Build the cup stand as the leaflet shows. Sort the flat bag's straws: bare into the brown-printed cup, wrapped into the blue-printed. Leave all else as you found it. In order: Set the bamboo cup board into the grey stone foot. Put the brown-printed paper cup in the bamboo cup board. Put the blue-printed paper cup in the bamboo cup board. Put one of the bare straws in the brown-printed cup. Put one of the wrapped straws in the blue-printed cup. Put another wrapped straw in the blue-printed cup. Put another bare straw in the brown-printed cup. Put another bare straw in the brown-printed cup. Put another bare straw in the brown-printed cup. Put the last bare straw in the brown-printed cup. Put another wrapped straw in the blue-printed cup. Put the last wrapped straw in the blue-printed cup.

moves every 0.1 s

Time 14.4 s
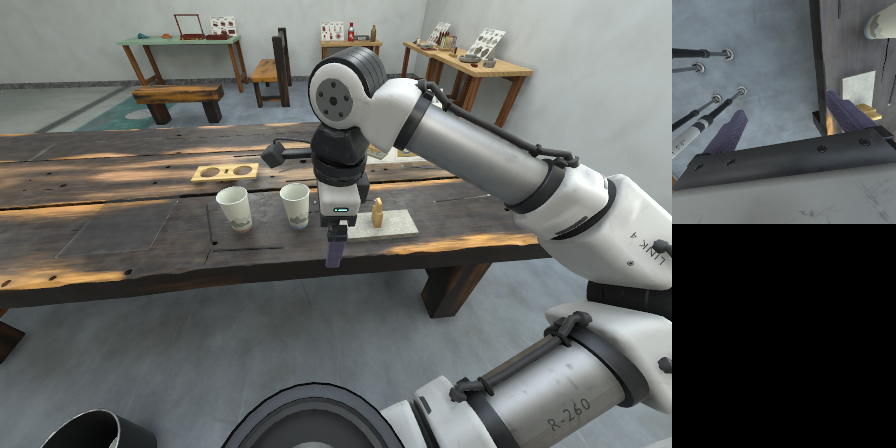C543 R497575322489599508489491599110e577551276

hold
B503500499
B512499498
B524499496
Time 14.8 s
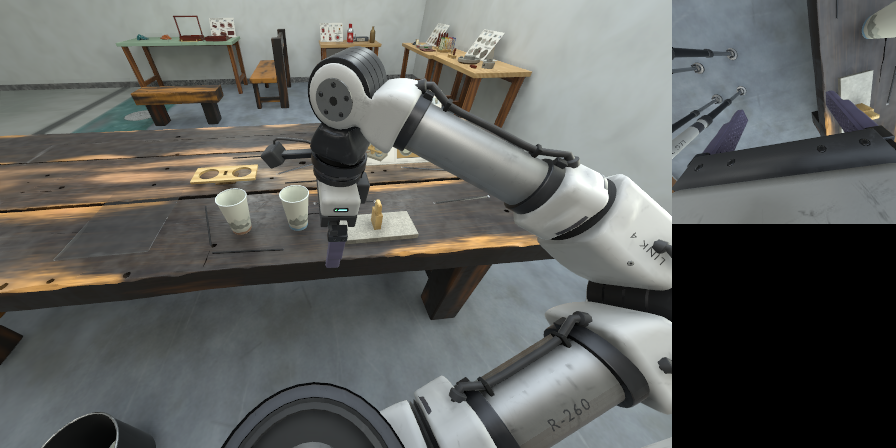C543 R497575322489599508489490599110e577551276

B536498493
B546498491
B554497490
B560497489
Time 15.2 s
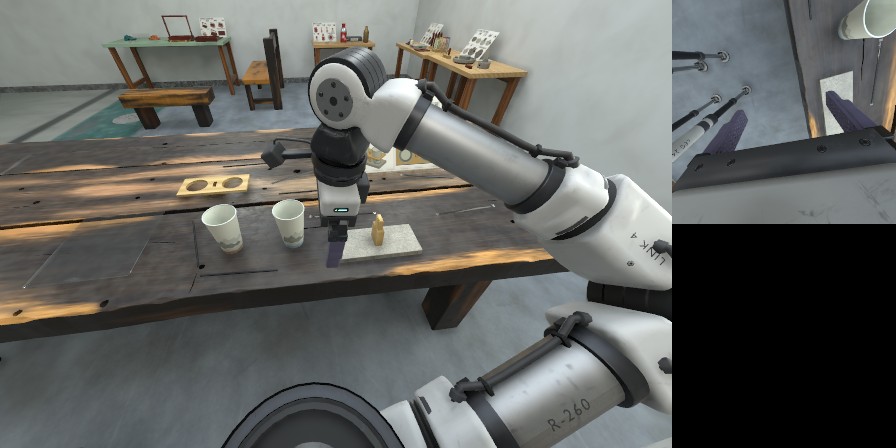C543 R497575322489599508489490599110e577551274

B565496487
B568496487
B568496487
B565497488
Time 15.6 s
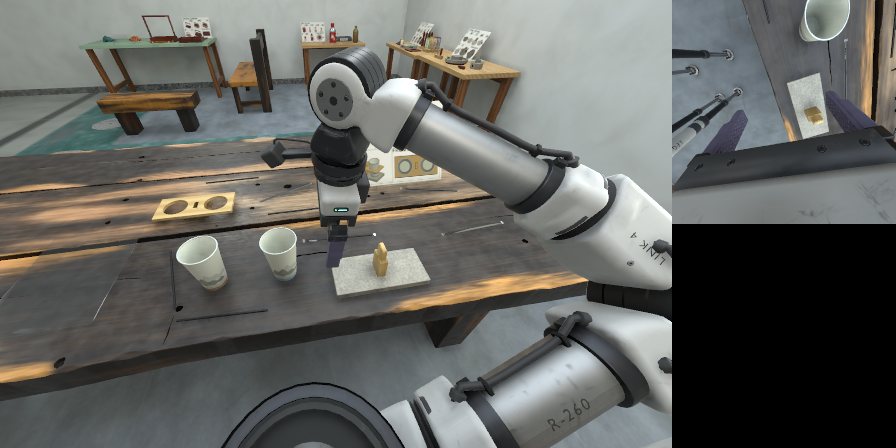C543 R497575322489599508489491599110e577550273

B560497488
B553497489
B545497491
B536498493
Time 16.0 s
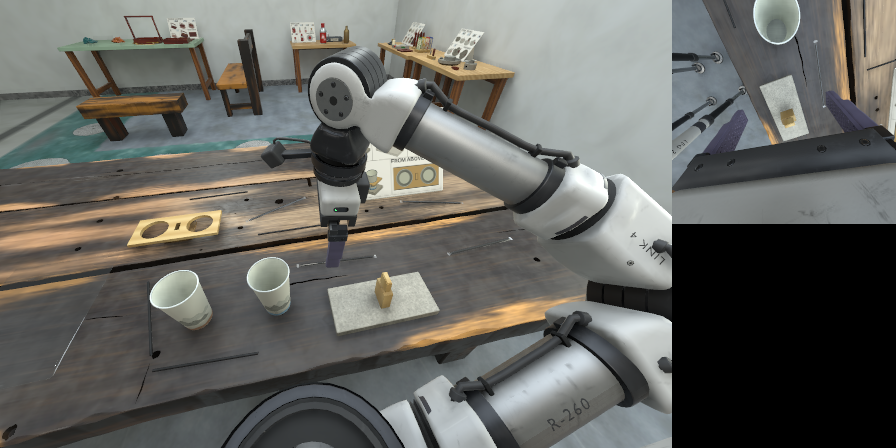C543 R497575322489599508489491599110e577550274

B525499495
B513500498
hold
hold
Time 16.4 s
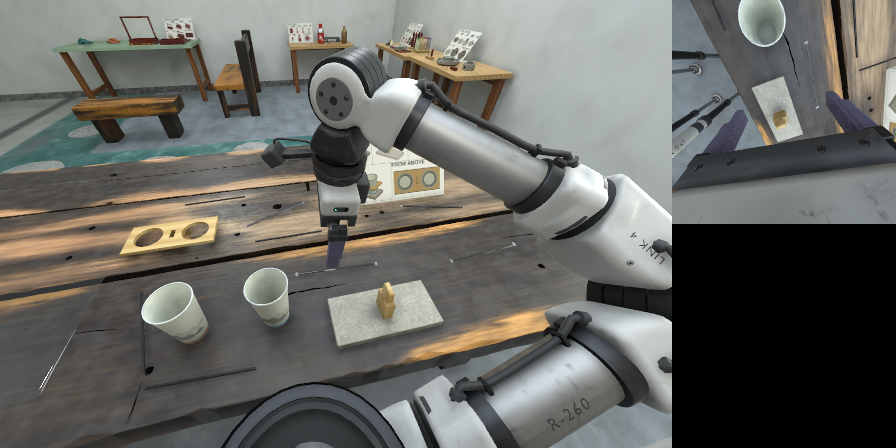C543 R497575322489599508489491599110e577551277

hold
hold
hold
hold
R499500500501496500460e500495495
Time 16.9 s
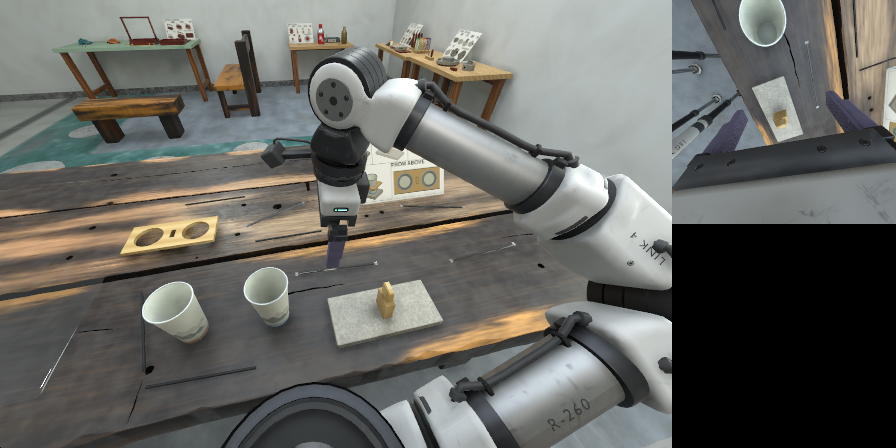C543 R497575322489599508489491599110e577551277

R498501501502490500500e500492492
R495501502504482500500
R490502504507474501500
R485504506509467500500e499519519
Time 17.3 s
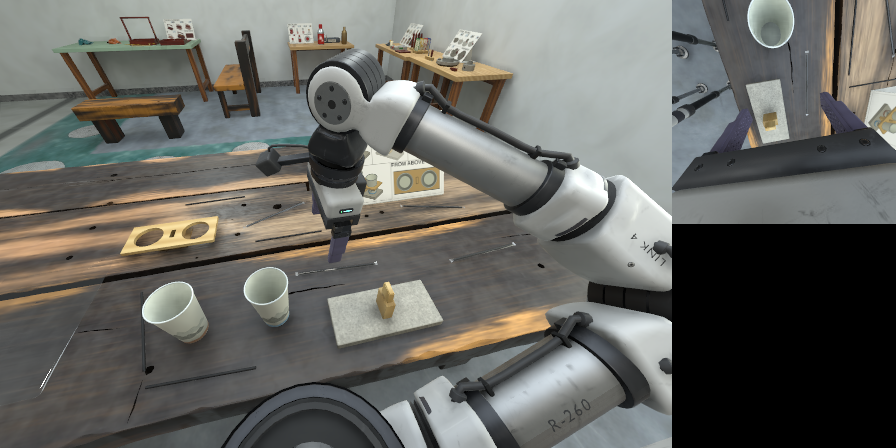C543 R495576323487599510470486594096e577552277

R481504507511463499500e496520523
R476505508512462498500e493520528
R473507509513462497500e490520530
R470508510514462496500e486516531
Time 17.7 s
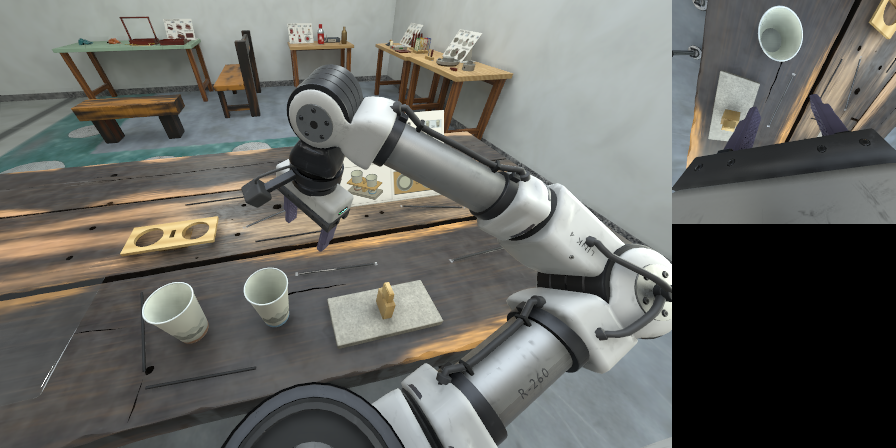C543 R487578326481597518426474563070e574560288

R468508511514462495500e484514531
R466508512515463494500
R465508512516463493500
R464508512516463492500
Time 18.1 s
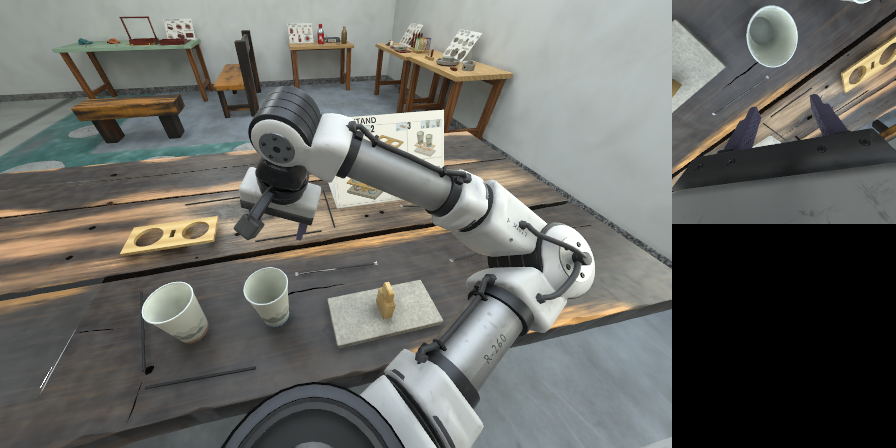C543 R471581331476593528403475501070e566565302

R463509513516464491500e477504527
R462510513517465490500e475500525
R462510513518465488500e473497524
R461510514518465487500e473496523
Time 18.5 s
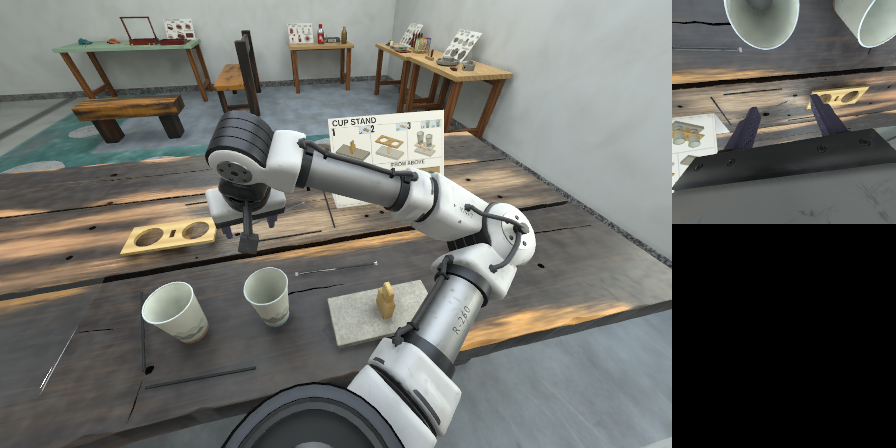C543 R455586337473589536415496448070e555566313

R461510514518466486500e473494521
R461510514518467486500e472493519
R462510514519468485500e470497519
R462511515519468483500e467497519
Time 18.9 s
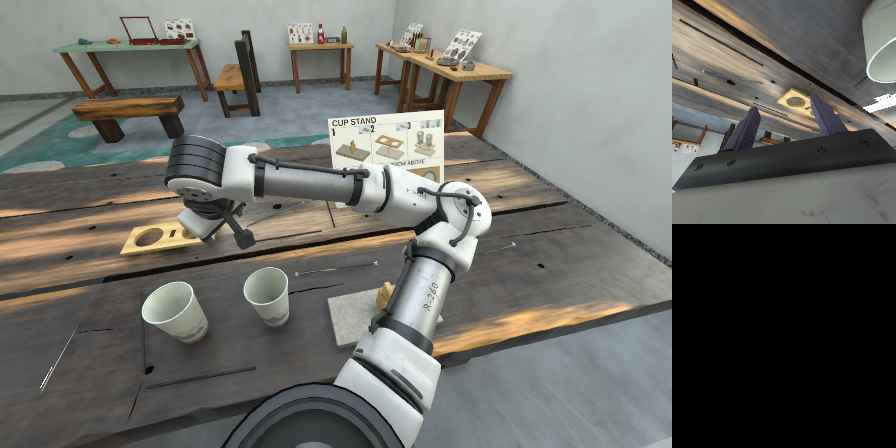C543 R439590343472584546451529418070e542563321

R461511515519469482500e467491516
R461511515519470481500
R462511515519470479500
R463512516518471478500
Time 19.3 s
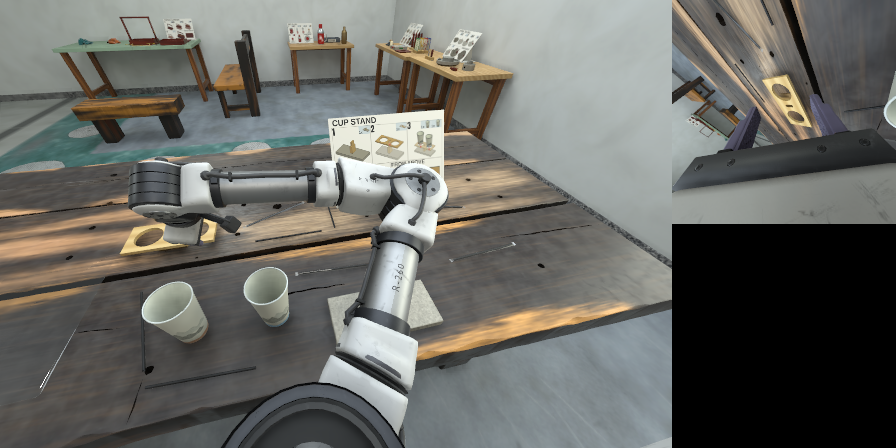C543 R422595349472578555502558419070e527559327

R463512516518472478500
R463512516518472477500e461481505
R463513516518473475500
R463513517518474474500
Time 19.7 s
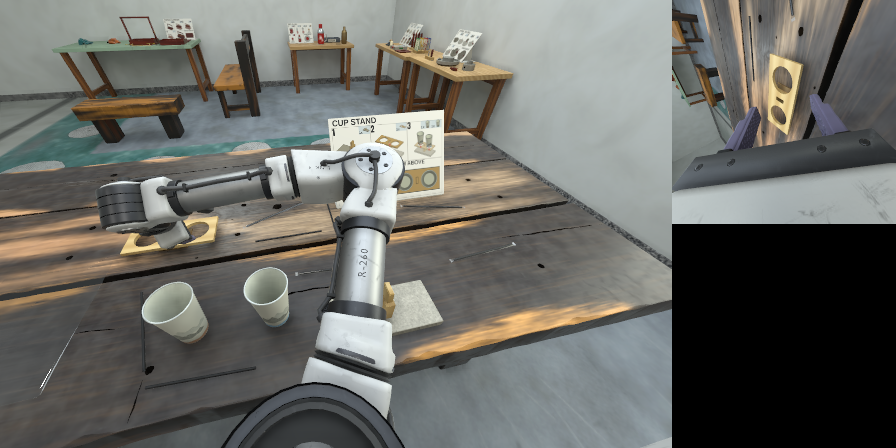C543 R406600355474572564553566447070e511552330

R463514518518475474500e457495503
R464515519517476473500e457499502
R464517520517476472500e457510503
R465520521516477471500e456511501
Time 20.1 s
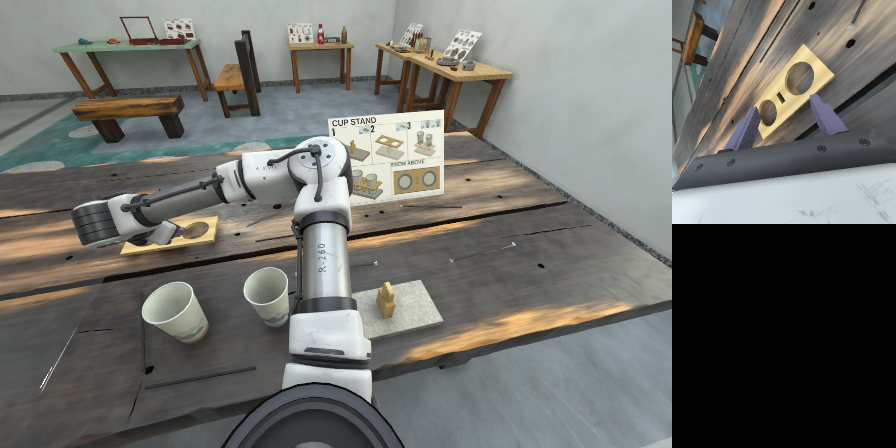C543 R392606362476566571585549483070e492552331

R466524523515479471500
R470525524514482474500
R475524522511486479500
R483520517507491486500
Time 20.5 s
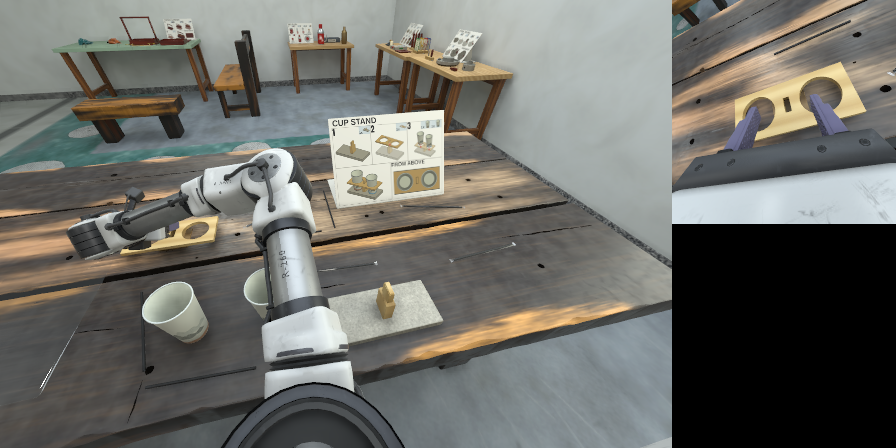C543 R377617372480559578598508519070e475556330

R490513512504495492500
R497507507
R500502503500500499500
R501500501500500500500
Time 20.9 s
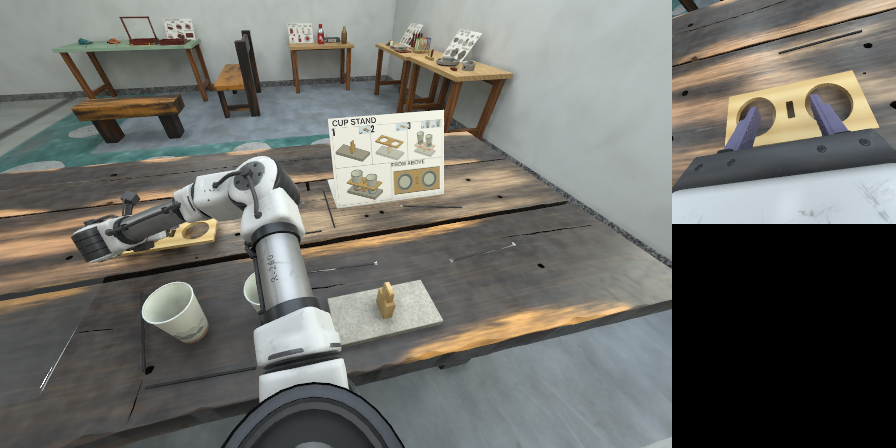C543 R375621375481558580597500523070e471558329

hold
hold
R500502503
R500506506
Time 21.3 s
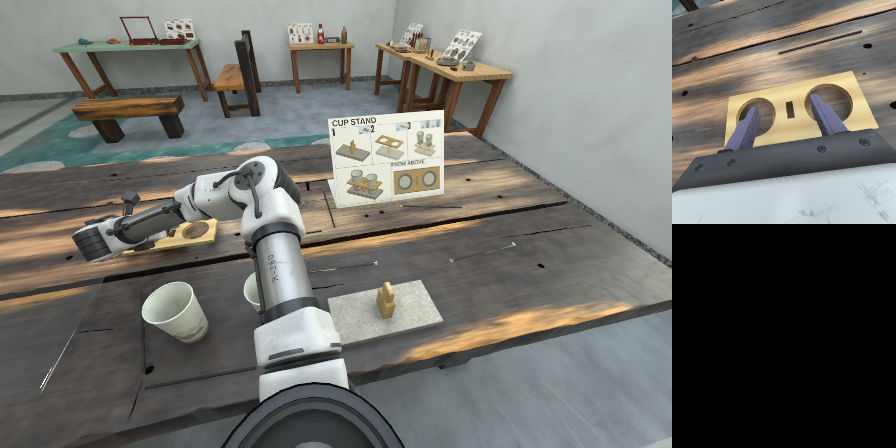C543 R375621376481557580597500524070e471558329

R499511510
R499515512500501500500
R500518513
R499519511
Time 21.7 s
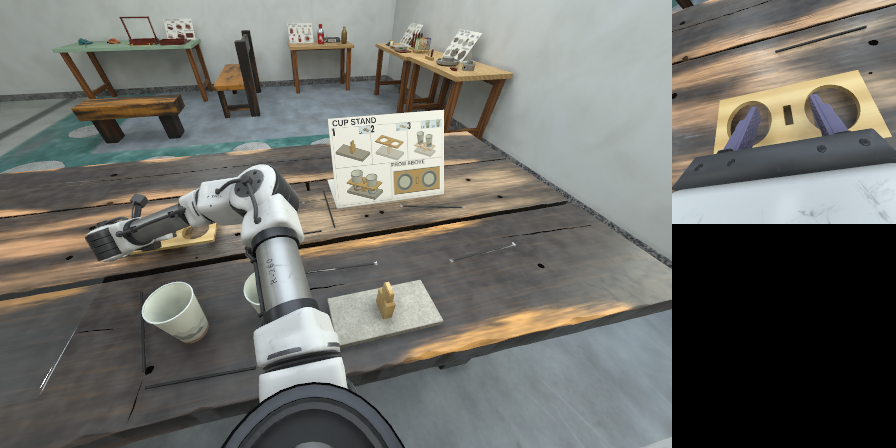C543 R374626380482558580597500523070e470563330

R499517507e496508500
R500514502
R500510500
R500506500
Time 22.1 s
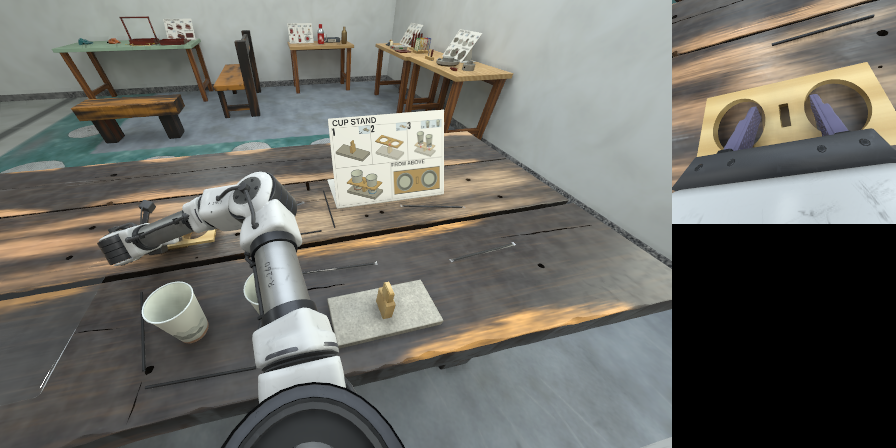C543 R374633382481557580597500523070e469566330

R500503500
hold
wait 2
R500500500500500500460
R500500500500500500460
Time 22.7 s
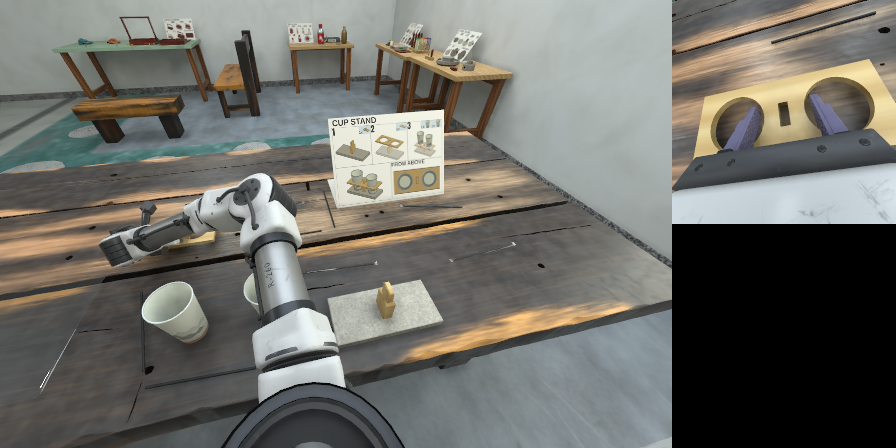C543 R374633382481557580597500523070e469566330

R500500500500500500460
hold
R500500500500500500460
R500500500500500500490
R500499500500500500490
R500497500500500500490
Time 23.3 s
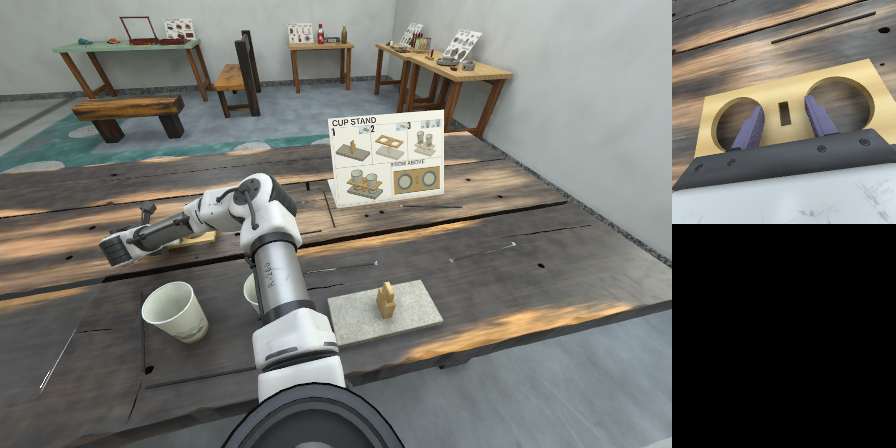C543 R374633382482558580597500523056e469566330

R500493500
R500488500
R500484500
R500482500
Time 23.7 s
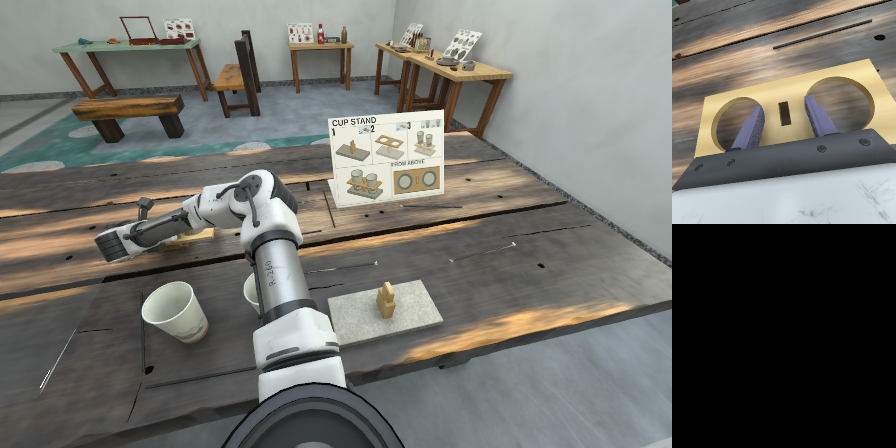C543 R374629382481558580597500523056e470564330

R500483500
R500487500
R500492500
hold
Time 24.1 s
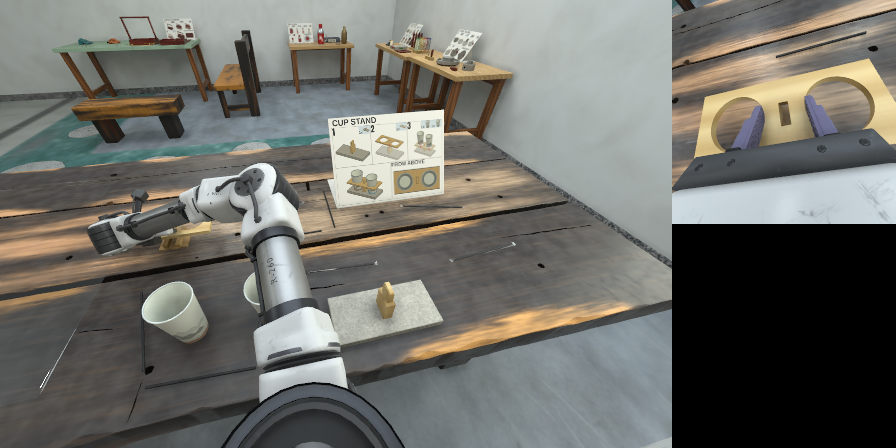C543 R374624382481558580597500523056e470561330

hold
hold
R503494500
R508487500
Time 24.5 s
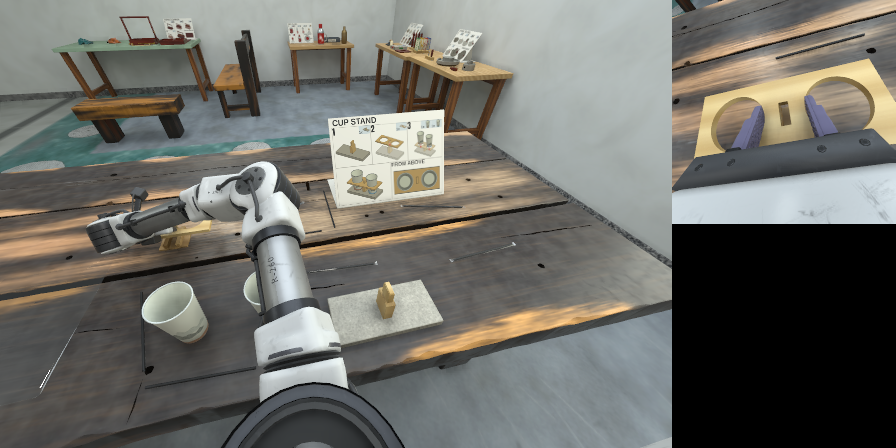C543 R375622382481558580597500523056e471561330

R519477499e518479500
R529471498
R542468497e546481503
R551469496e559495506
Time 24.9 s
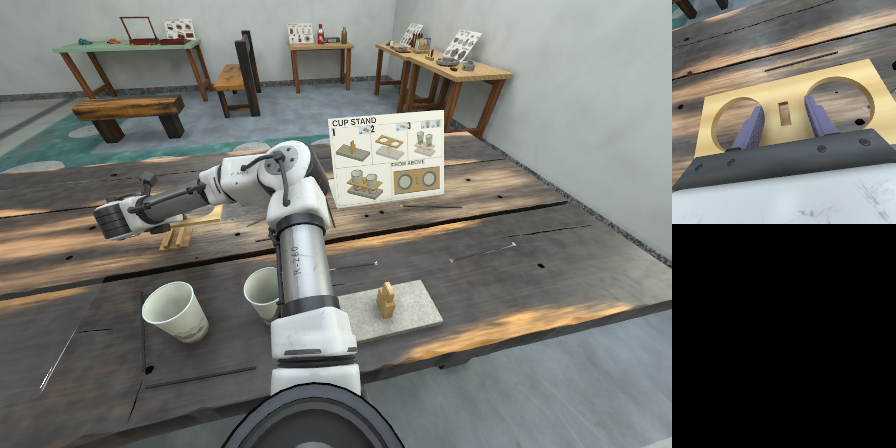C543 R389610381481558580597500523056e483552330

R557471497e564498503
R560474497e566502499
R562478496e566501493
R563480496500500500500e565496486
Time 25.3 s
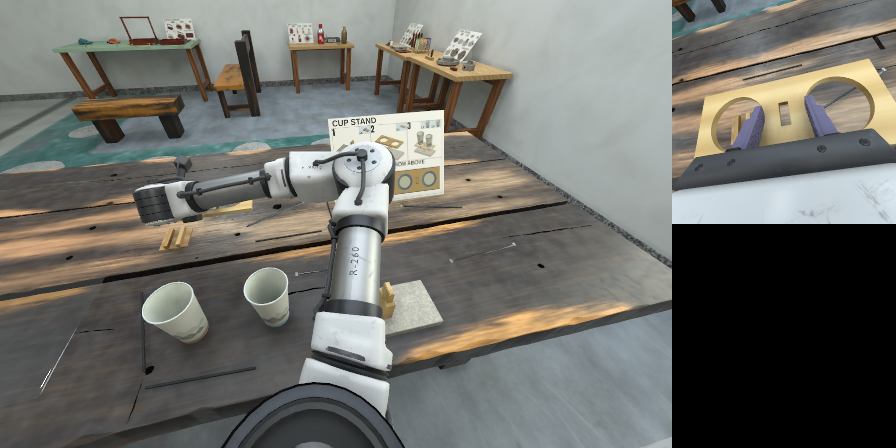C543 R411601380481558580597500523056e511552330

R563482496
R563483496e565506478
R564485496e564511474
R563488496500500500500
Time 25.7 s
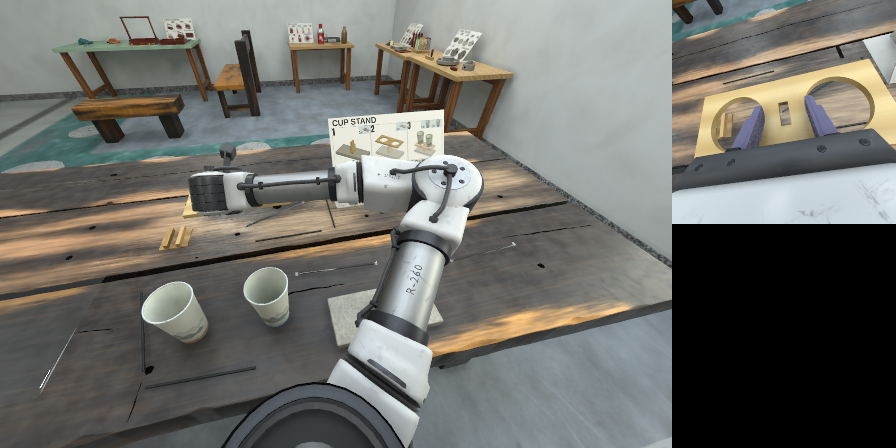C543 R441593378481558580597500523056e538553321

R557491496
R549495497
R535498498
R522500499
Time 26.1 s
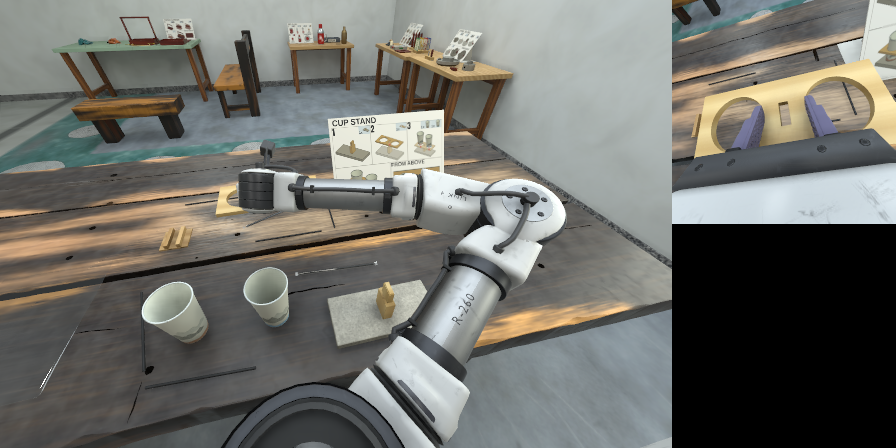C543 R458591377481557580597500523056e557554308

R510501499
hold
R500500500
hold
B499500500
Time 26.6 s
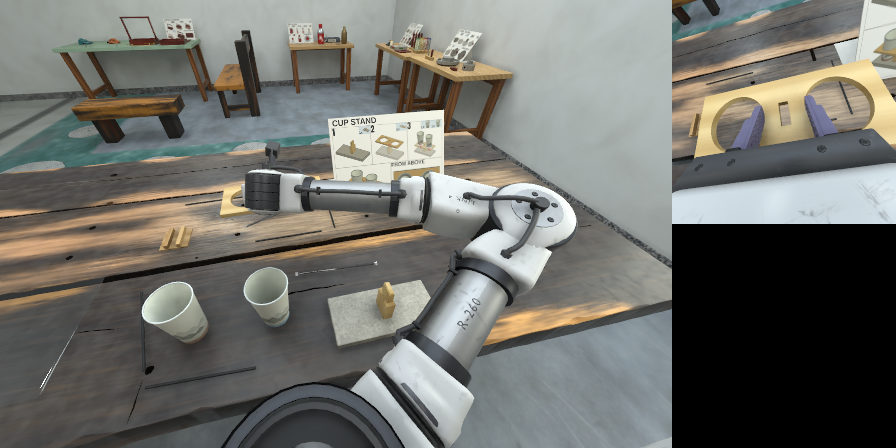C543 R460592376481558580597500523056e559555306

B495497500
B489491500
B480485500
B472479499
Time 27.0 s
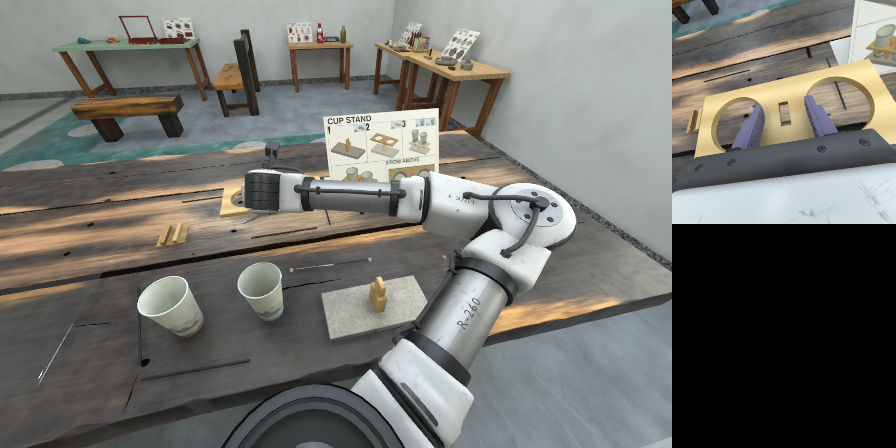C543 R460592376481558579597500523056e557555307

B465474499
B459469499
B453464500
B449461499
